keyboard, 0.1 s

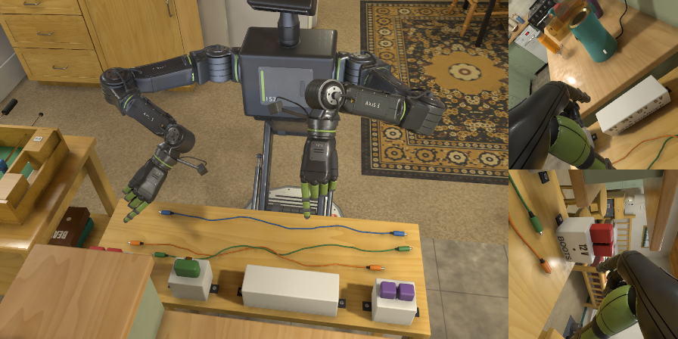R -387 924 778, -71 70 6, -14 -5 -99, 72, tips 15 -12 123, 16 105 124, 6 44 75, -10 40 66, -22 39 60. L 77 764 650, 0 100 0, 18 0 98, 72, tips 15 12 123, 16 -105 124, 6 -44 75, -10 -40 66, -22 -39 60. Base. Camera 1047, -5 72 69, 100 6 0

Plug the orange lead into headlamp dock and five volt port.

R> f1 x2 thumb 0 5 0 index -1 -5 0 L> d2 f3 l1 x2 thumb 0 -5 0 index 0 5 0
